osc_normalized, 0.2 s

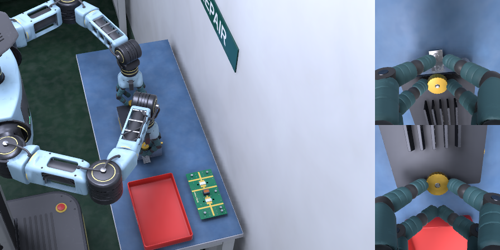R 466 -125 867, 0 0 -100, 100 -6 0, 21, tips 19 -18 131, 19 19 131, -19 6 127, -19 -7 127. L 467 108 865, 1 0 -100, 99 -11 1, 7, tips 19 14 129, 19 -10 127, -19 -19 130, -19 19 131. Base. Camera 253 -1244 2349, 19 61 -77, 96 -26 3

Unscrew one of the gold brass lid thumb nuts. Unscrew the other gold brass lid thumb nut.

[0.048, 0.023, 0.001, 0.000, -0.005, 0.697, 0.89, 0.000, 0.000, 0.000, 0.000, 0.000, 0.000, 0.000, 0.000, 0.000, 0.000, 0.000, 0.000, -0.047, -0.016, -0.001, -0.002, 0.010, 0.680, 0.97, 0.000, -0.011, -0.006, 0.000, 0.012, -0.002, 0.000, 0.012, -0.004, 0.000, -0.008, -0.003, 0.000, 0.000, 0.000]
